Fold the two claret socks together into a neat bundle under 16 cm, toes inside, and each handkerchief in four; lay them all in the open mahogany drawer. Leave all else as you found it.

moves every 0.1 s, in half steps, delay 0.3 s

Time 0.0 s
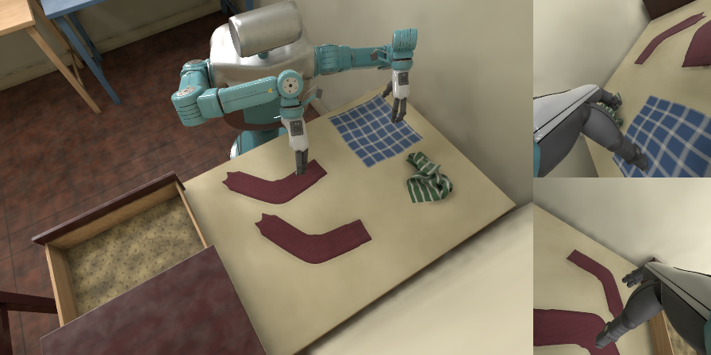C562 R518691369500600500512500401096t515488623i521606624m504606625e443658392 L605708429500600500487500599096t515512623i521394624m504394625e619713498

hold
R500496500 L500496500
R501488502e504502498 L501488502e502494495
R500476504e504500500 L499478503e501486493
R499466503e504490505 L499468503e501474497
R499458503e504480509 L499460503e502462499
R501452502498500501500e505472511 L500452500498500501500e503454501
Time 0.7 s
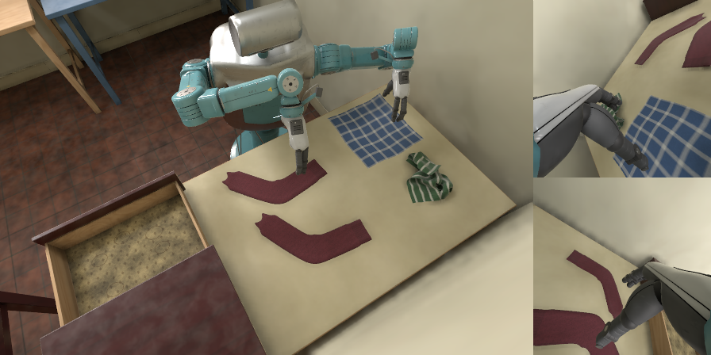C562 R518689370500600500513500401096t515488623i521606624m504606625e444658392 L605706429500600500487500599096t515512623i521394624m504394625e620711497

R500446500e506468515 L500444500e506448498
R500444500e506468515 L500444500e507446495
R500454500e505470513 L500454500e504454498
R500460500e503470512 L500460500e501458502
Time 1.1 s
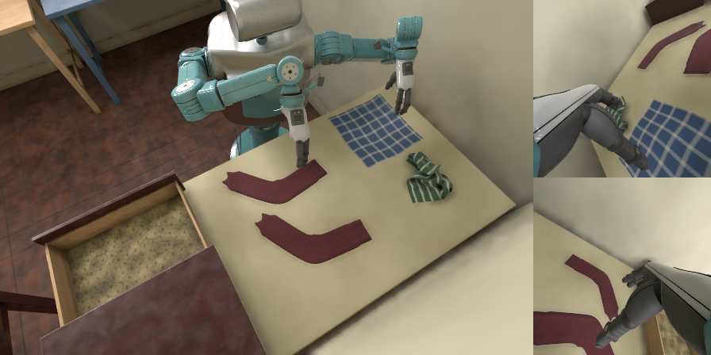C562 R518678370500600499512499401096t515488623i521606624m504606625e445652394 L605695429499600499487501599096t515512623i521394624m504394625e621702497

R500458500e503468512 L500458500e502454504
R500458500e503468512 L500458500e502454504
R500464500e502470510 L500462500e500458504
R502460499e503468512 L500460500e500456504
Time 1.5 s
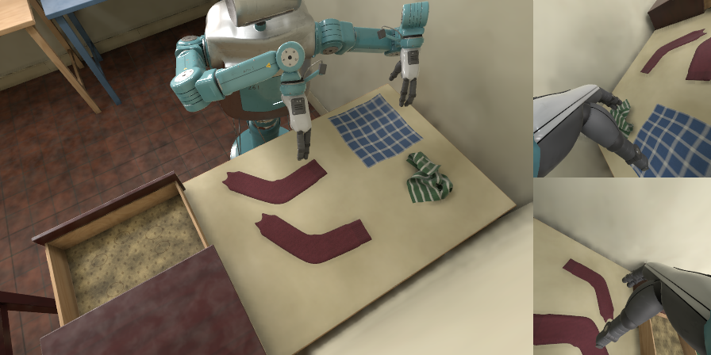C562 R518668370500600499512499401096t515488623i521606624m504606625e446645397 L605685429499600499487501599096t515512623i521394624m504394625e621692497

R500456500e503466512 L500456500e502454504
R500460500e503468512 L500460500e502456504
R499464498e502472510 L500462500e501460502
R502464499e504472509 L500464500e499460503
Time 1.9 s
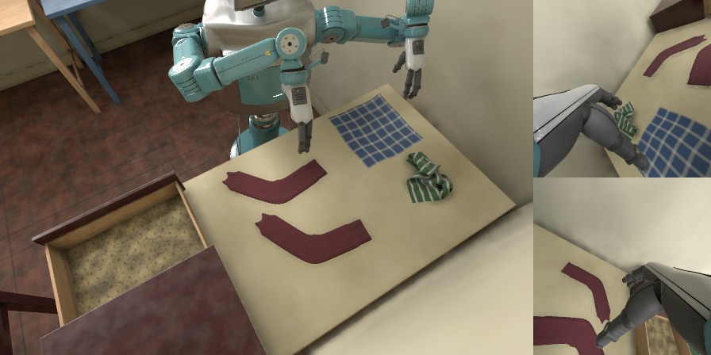C562 R518659370500600499513499401096t515488623i521606624m504606625e447638400 L605677429499600499488501599096t515512623i521394624m504394625e622682498

R500458500e505468511 L500458500e500454504
R500458500e505466511 L500458500e500454504
R499460498e505466511 L500458500e501454502
R501464497e504472509 L501464497e501460502
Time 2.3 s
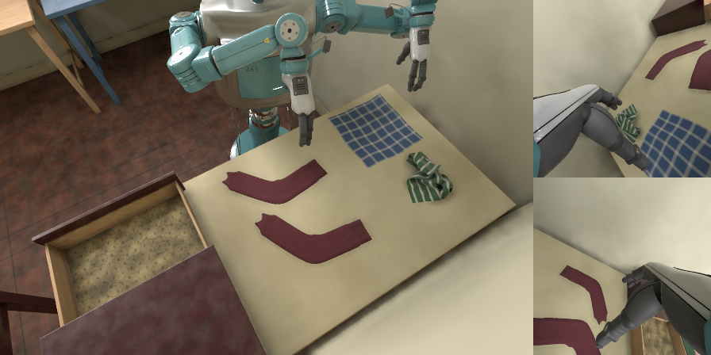C562 R518651370500600499512499401096t515488623i521606624m504606625e448631402 L605668429499600499487501599096t515512623i521394624m504394625e622673499

R502468499e505476507 L501466497e500464500
R500466500e505474507 L500466500e498462501
R500462500e506472509 L500462500502500499500e500460500
R499462498502500499500e506474509 L500464500e500460500
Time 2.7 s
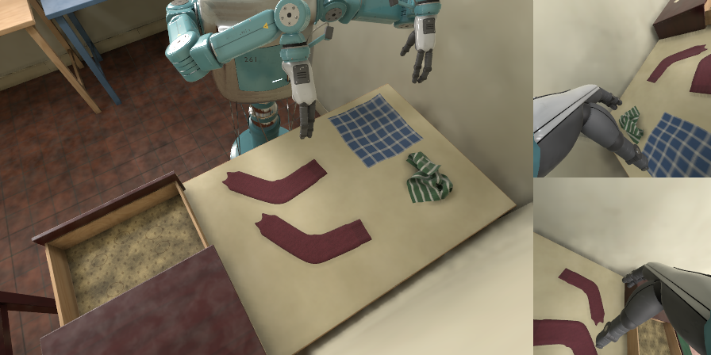C562 R518643370500600499513499401096t515488623i521606624m504606625e449625404 L605660429499600499487501599096t515512623i521394624m504394625e622664499

R499472498e507480506 L499470498e498468501
R501482497e506490504 L499480498e496480500
Re507502501 Le497492497
hold
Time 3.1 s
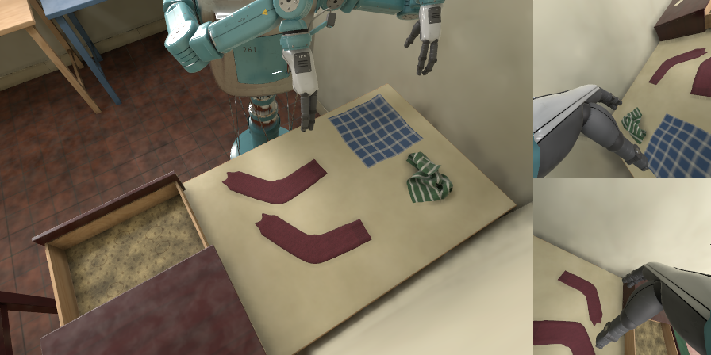C562 R518636370500600500512500401096t515488623i521606624m504606625e450620406 L605653429500600500487500599096t515512623i521394624m504394625e622656499

hold
hold
hold
L500498500
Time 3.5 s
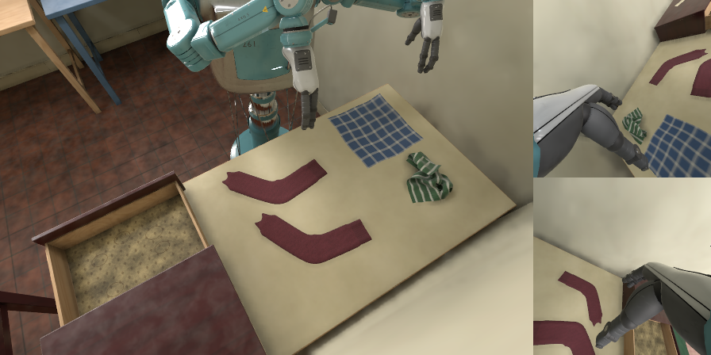C562 R518635369500600500513500401096t515488623i521606624m504606625e451620406 L605652429500600500487500599096t515512623i521394624m504394625e621655499

B506499503
B518498509
B534497516
B546497521
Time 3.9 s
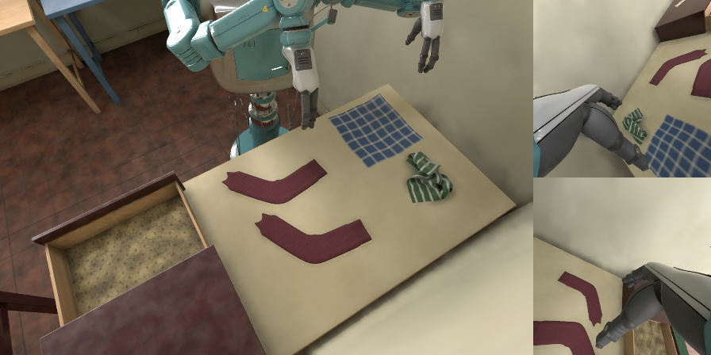C562 R519634369500600500513500401096t515488623i521606624m504606625e451620405 L606651429500600500487500599096t515512623i521394624m504394625e621655499

B552496524
B551496525
R499498503 B544497522
B532498516
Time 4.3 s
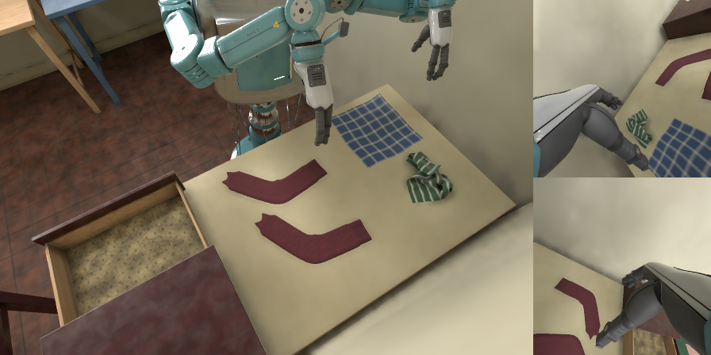C562 R529635350500600500520500402096t515488623i521606624m504606625e458620385 L611652415500600500480500598096t515512623i521394624m504394625e622655488

B517499508
hold
hold
hold
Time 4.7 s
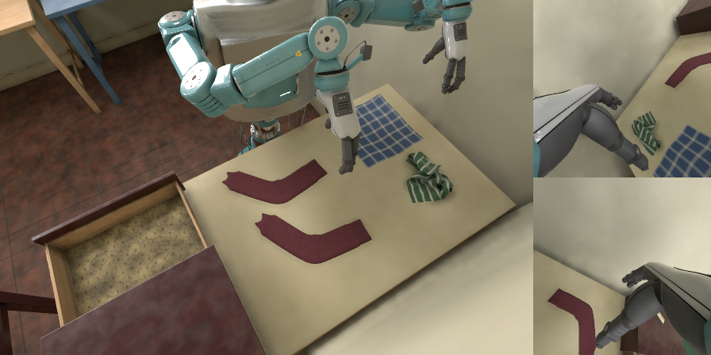C562 R536635339500600501524501403096t515488623i521606624m504606625e465620368 L616652408500600500476500597096t515512623i521394624m504394625e623655480

hold
hold
hold
hold
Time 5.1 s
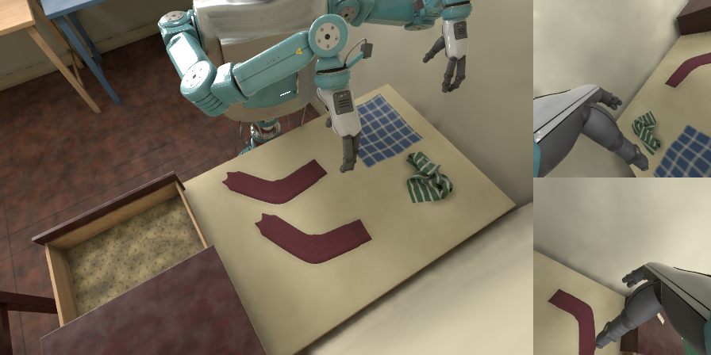C562 R535635340500600500524500403096t515488623i521606624m504606625e464620369 L615652409500600500476500597096t515512623i521394624m504394625e623655481

hold
hold
hold
L503502497499498503500
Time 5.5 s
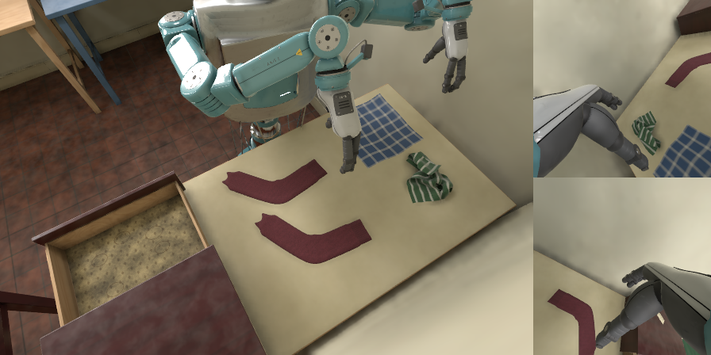C562 R535635340500600500524500403096t515488623i521606624m504606625e464620369 L615652409500600500476500597096t515512623i521394624m504394625e623655481

L510510492498494505500
L518522482497490510500e494524491
L526534474495486515500e490536487
L532546463495482519500e488544481
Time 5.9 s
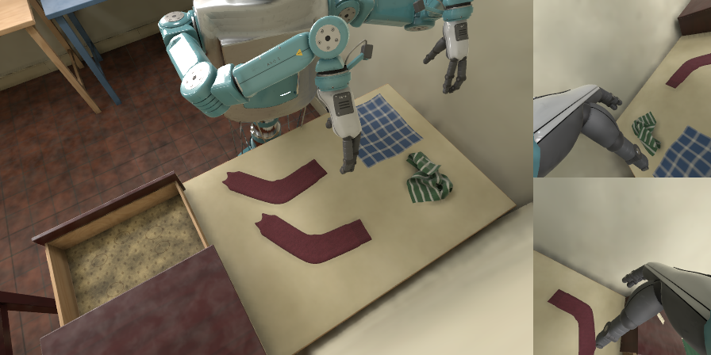C562 R535635340500600500524500403096t515488623i521606624m504606625e464620369 L616652408498600499475500597096t515512623i521394624m504394625e623656481

L535562453496478521500e483552474
L535576443496474523500e478558468
L528594430497474525500e473564459
L515610420501476523500e468568448
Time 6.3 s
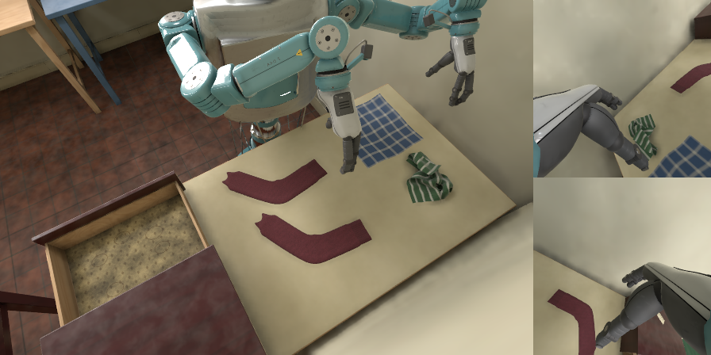C562 R535635340500600500524500403096t515488623i521606624m504606625e464620369 L622662400485599495462499593096t515512623i521394624m504394625e620665476

L498622410504478520500e461568436
L478628399506482515500e453564428
L454628391508488510500e448556420
L431624388510494504500e444548415
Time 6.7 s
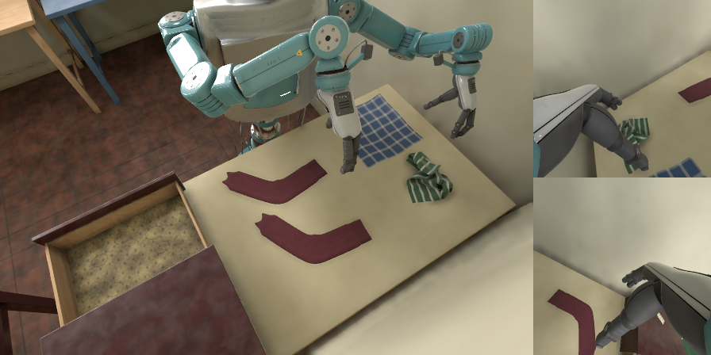C562 R535635340500600500524500403096t515488623i521606624m504606625e464620369 L625684384469595492448489585096t515512623i521394624m504394625e614678466

L412614385510500498500
L395598385509504490500
L386578391507508484500
L381558399502514480500
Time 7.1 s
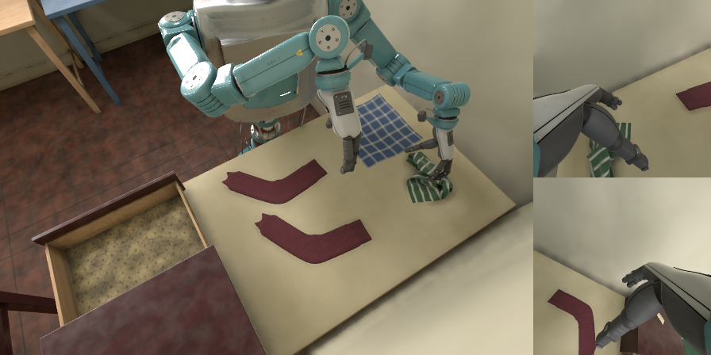C562 R535635340500600500524500403096t515488623i521606624m504606625e464620369 L611711360465593498444480581096t515512623i521394624m504394625e602688448

L385540409499518477500e439500425
L391526419496518474500e445494434
L405514431494516474500e451490442
L418504443493516477500e455490453
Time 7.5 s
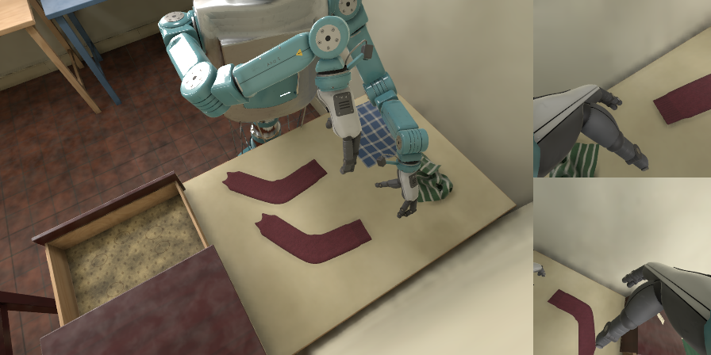C562 R535635340500600500524500403096t515488623i521606624m504606625e464620369 L584725337480598505451486586096t515512623i521394624m504394625e589690429

L434498455492514481500e464490465
L450496468494510485500e474492474
L469496482495506489500e485494484
L488496492
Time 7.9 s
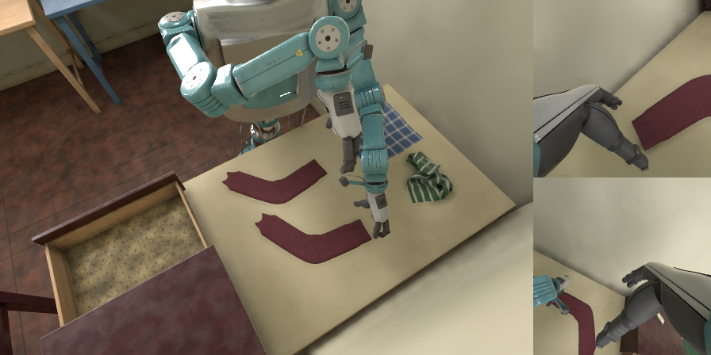C562 R535635340500600500524500403096t515488623i521606624m504606625e464620369 L570726327495600502458496591096t515512623i521394624m504394625e579688419

L497500497
L500500500
hold
hold
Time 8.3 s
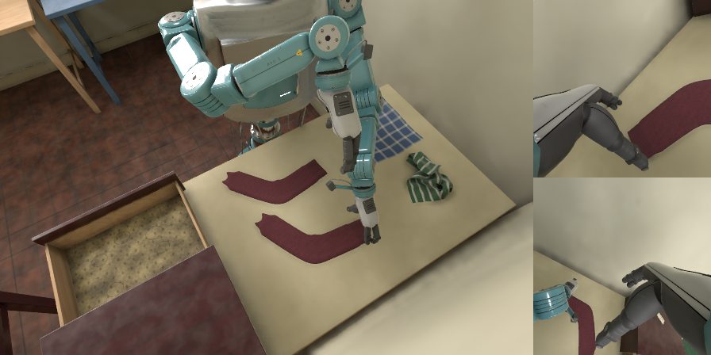C562 R535635340500600500524500403096t515488623i521606624m504606625e464620369 L566725324500600500460500592096t515512623i521394624m504394625e577687417

hold
R495512498500504500500t500503501i500497501m500497500e488500496 L500502500t500497501i500503501m500503500
R487528495500510500500t500508501i500492501m500491500e479496491 Lt500492501i500508501m500509500
R475550493500518500500t500512501i500489501m500488500e467498488 L498504501500502500500t500488501i500511501m500512500
R465570488500524500500t500512500i500488500m500488500e459502484 L500506500t500488500i500512500m500512500
R458582487500528500500t500511500i500489500m500488500e455496486 L501502497t500489500i500511500m500512500
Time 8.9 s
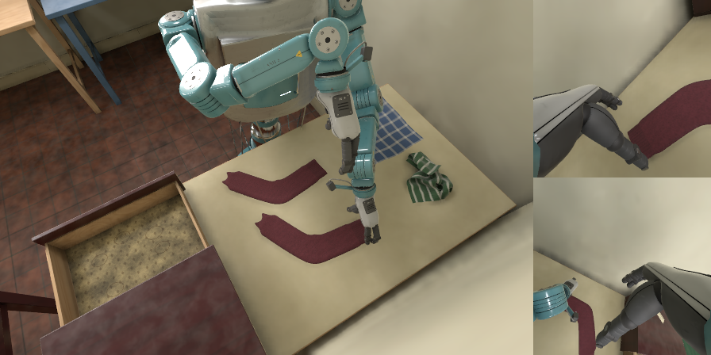C562 R534637340500600500520500402096t515491624i521602625m504603625e462620368 L566725324500600500460500592096t515509624i521398625m504397625e577687417

R453592487500532500500t500512500i500489500m500488500e462504487 L499508503t500488500i500511500m500512500
R453592487502532499500t500506500i500497500m500498500e471518488 L500506500t500494500i500503500m500502500
R455594486502532499500t501517499i500490499m500495499e478538488 L500508500t501483499i500510500m500505500
R455590486500532500500t500502500i500497500m500497500e478546489 L500504500t500498500i500503500m500503500
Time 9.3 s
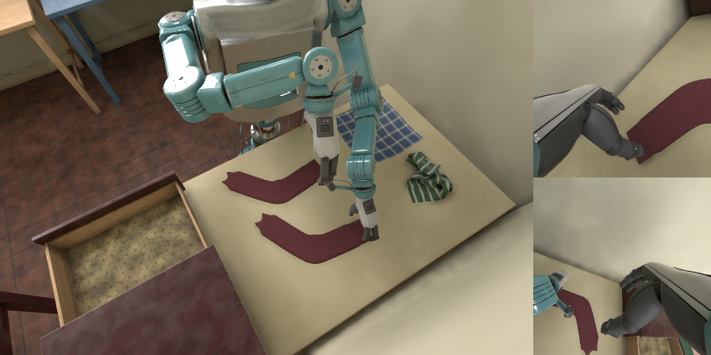C562 R526654337500600499500499400065t515506624i521587626m504587625e453620365 L566726324500600500461500592066t515494624i521413626m504413625e577687417

R455590486500532500500t500510499i500493499m500494499e484548492 L500506500t500490499i500507499m500506499
R455592486501532502500t499495500i500502500m500499500 L500506500t499505500i500498500m500501500
R458594487501530502500 L500506500
R465596488500524500500 L500506500
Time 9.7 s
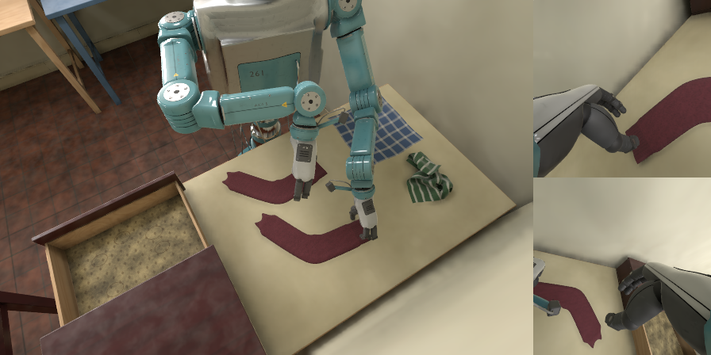C562 R516674334501600500476500403050t515516624i521580625m504582625e448629363 L566728324500600500461500592051t516484624i521420625m504418625e576687417

R473598492500520500500 L500506500
R480598493500516500500e500550504 L500506500
R485600495500512500500e500548506 L500506500
R485602495498510501500e504550509 L500508500
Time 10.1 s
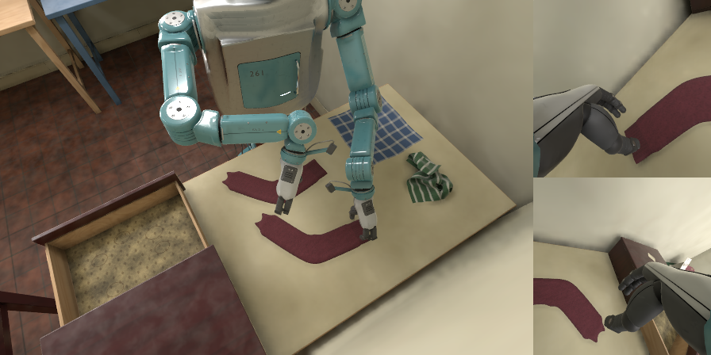C562 R508695332500600500458500409055t515512624i521582625m504582625e446641362 L566729324500600500461500592055t515488624i521418626m504418625e576688417

R485602495498510501500e505552511 L500508500
R485596495500510500500e504558516 L500506500
R486586497500510500500 L500506500
R490564497499508498500 L500504500
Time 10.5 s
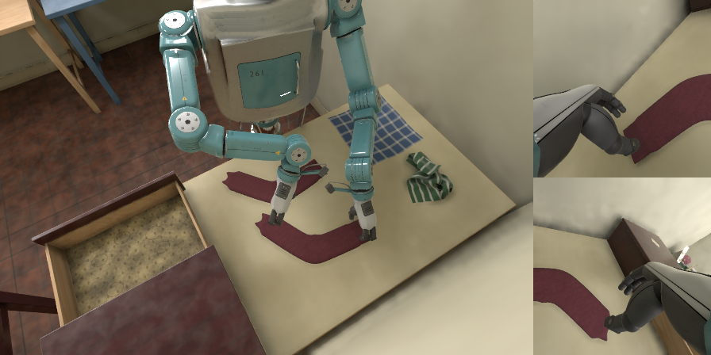C562 R505716331500600500451500413055t515512624i521582625m504582625e447652364 L566731324500600500461500592056t515488624i521418626m504418625e576688418

R495542498
R497520499500502500500
hold
hold
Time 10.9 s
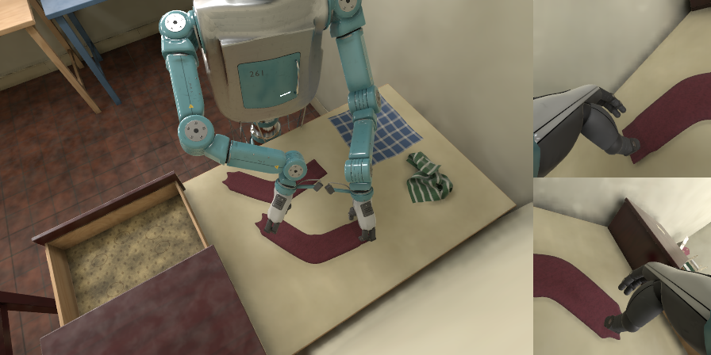C562 R503731330500600500446500416055t515512624i521582625m504582625e448661367 L566732324500600500461500592056t515488624i521418626m504418625e576688418

hold
R499510498 L500512500
R499526498 L500526500
R500544500 L498544501
R500552500 L500554500
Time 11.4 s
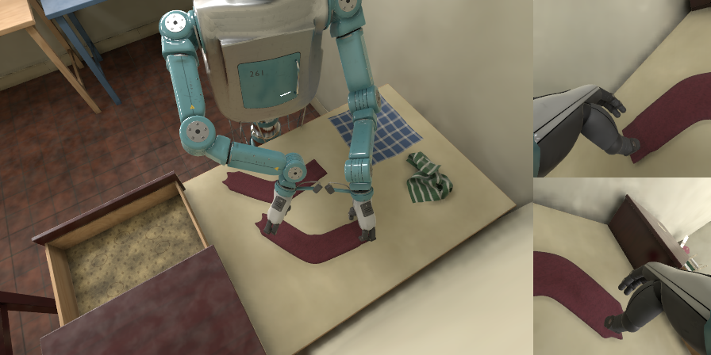C562 R503732330500600500446500416055t515512624i521582625m504582625e449661367 L566732324500600500461500592056t515488624i521418626m504418625e576688418

R500546500 L500548500
R500536500 L500534500
R500522500 L500522500
R501512502 L500514500
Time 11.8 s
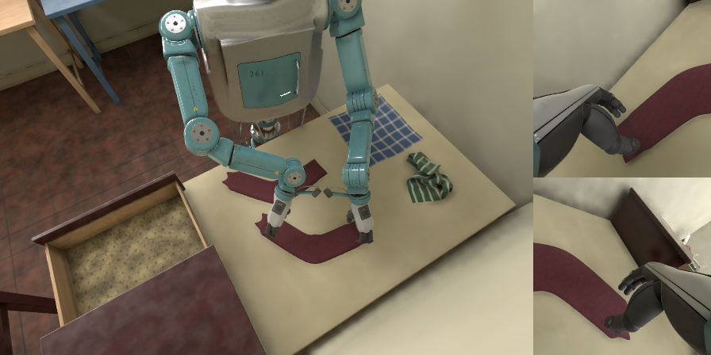C562 R502741330500600501446500416055t515512624i521582625m504582625e451667370 L566741324500600500461500592056t515488624i521418626m504418625e573690418

hold
hold
hold
R500504500 L501502502
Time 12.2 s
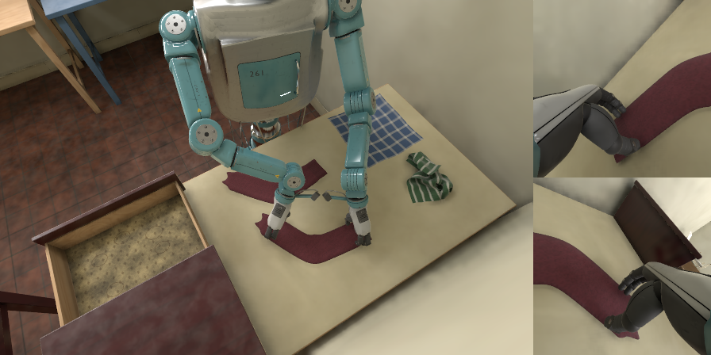C562 R503745330500600500446500416055t515512624i521582625m504582625e452668371 L566745324500600500461500592056t515488624i521418626m504418625e572690418

R500508500 L501506502
R500510500 L500508500
R500510500 L500510500
R500510500 L500510500
R500510500 L500510500
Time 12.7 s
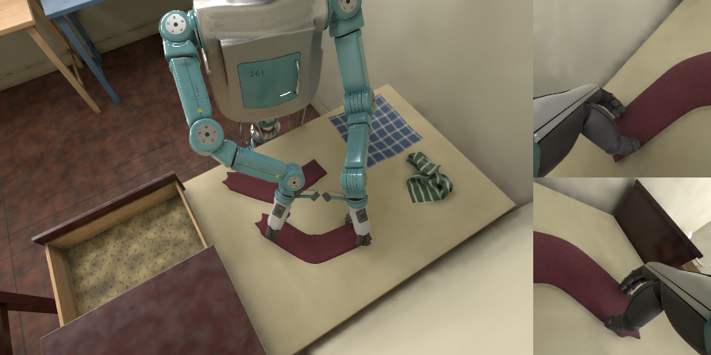C562 R503746330500600500446500416055t515512624i521582625m504582625e452669372 L566746324500600500461500592056t515488624i521418626m504418625e572690418

R500512500 L500510500
R500514500m500500501 L500512500503500501500
R500512500
R500510500t501500500 L500512500
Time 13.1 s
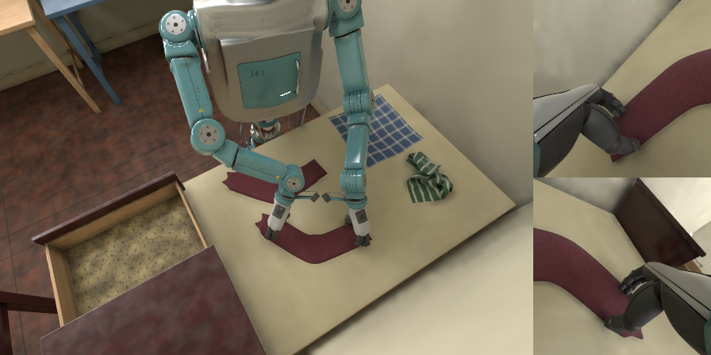C562 R502748330500600500446500416055t515512624i521582625m504582624e453670372 L566747324500600499461501592055t515488624i521418626m504418625e572690418

Rm500501501
Ri500501501
Ri501502501m500502502 Li501498500
R500510500501500497500 Lt501500501
Lm500498501
Lt501500500i500498500
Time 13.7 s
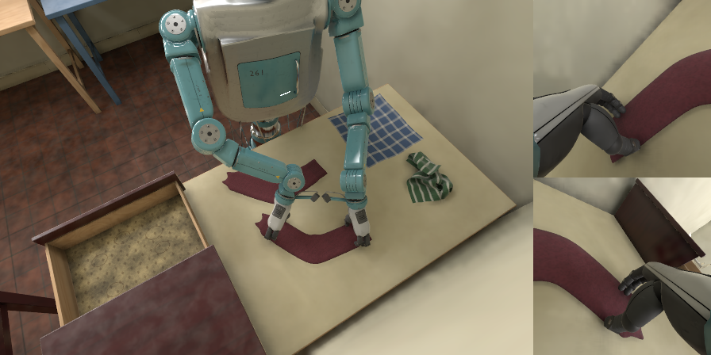C562 R502748330499600499446499416055t515511624i521581626m504582625e453670373 L566748324500600499461501592055t515489624i521419625m504418625e572690418

hold
Ri500501500m501503501 Li500498500
Rt500505500i500496499m500495500 Lt500495500i500505500m500504500
Lm500505500
R501510502502500499500t500505500i500495500 Lt500495500
Rt500505500i500495500m500496500 L500514504t500496500i500505500m500505500
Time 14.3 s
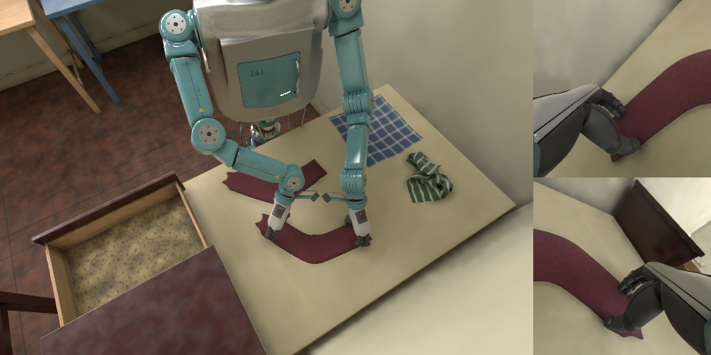C562 R502748330500600498446498416055t515511624i521582626m504581625e453670372 L566748324500600499461501592056t515489624i521418625m504418625e571690418

Ri500495500m500496500 L500514504502500499500t500496500i500505500m500505500
Rt500504500i500495500m500496500 L500512504t500496500i500505500
Rt500504500i500495500m500496500 Lt500496500i500505500m500504500
Rt500504500m500496501 Lt500495500i500505500m500504500
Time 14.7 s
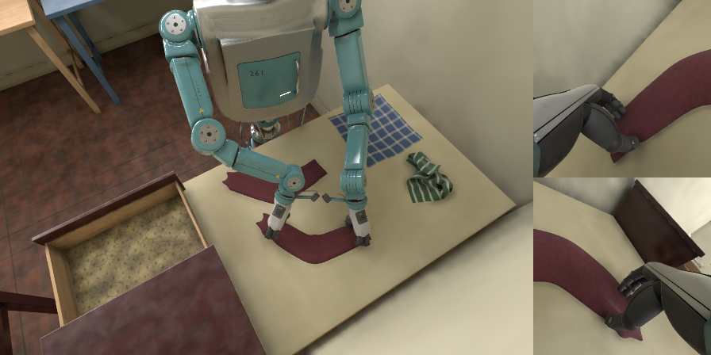C562 R503748330500600498446498416046t515515624i521577625m504576625e453670372 L566748324500600499461501592046t515484624i521422625m504424625e571690418

Rt500505500i500495500m500496501 Lm500504500
Rm500496501 Lt500495500i500505500m500504500
Rt500505500i500496500m500496500 L501514502t500495499i500505500m500504500
Rt500505500i500496500m500496500 Lt500494499m500504500
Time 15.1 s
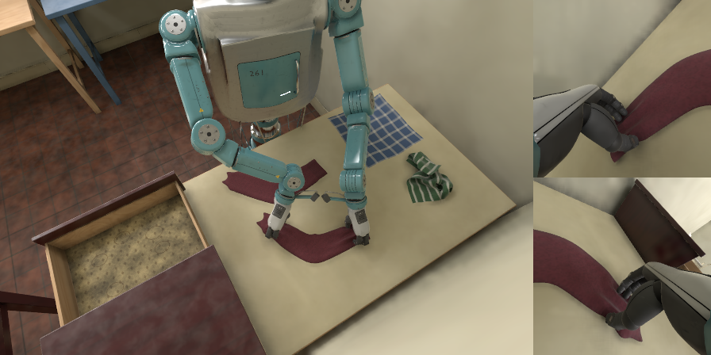C562 R503748330500600498446499416037t515518624i521571625m504571625e453670372 L566748324500600499461501592038t515482625i521428625m504430625e571690418

R500512500t500505500i500496500m500496500 Lt500494500i500504500m500504501
Rt500505500i500496500m500496501 L500512504i500504500m500504500
R498510501501500502500t500506500i500496500m500496501 Lt500496500i500504500m500504500
Rt501506499i500496500m500496500 L500514504t500495500i500504500m500505500
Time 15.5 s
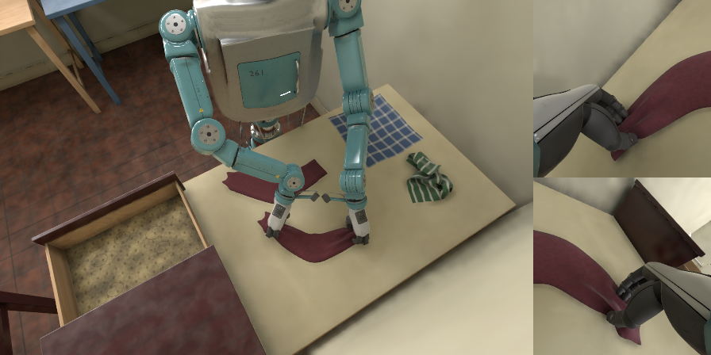C562 R503748330500600498446499416031t515521625i521567625m504566625e453670372 L566748324500600499461501592029t515477624i521432625m504434625e571690418

Rt500506500i500496500m500496500 Lt500495500i500504500
Rt500506500i500496500m500496500 Lt500495500i500504500m500504500
Rt500505500i500496500m500496500 Lt500494500i500504500m500504500
Rt500506499i500496500m500496500 Lt500494500i500504500m500504500
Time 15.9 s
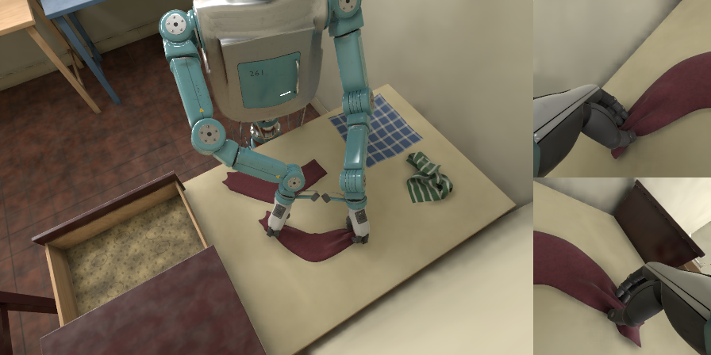C562 R503748330500600498446498416022t515525624i521563625m504561625e453670372 L566748324500600499461501592021t515473624i521436625m504439625e571690418

Rt500507499i500496500m500496500 Lt500494499i500504500m500504500
Ri500496500m500496500 L503512501t500493499i500504500m500504500
Rt500505500i500496500m500496501 Lt500493499i500504500m500504500
Rt500504500i500496500m500496501 L502512504t500495500i500504500m500504500
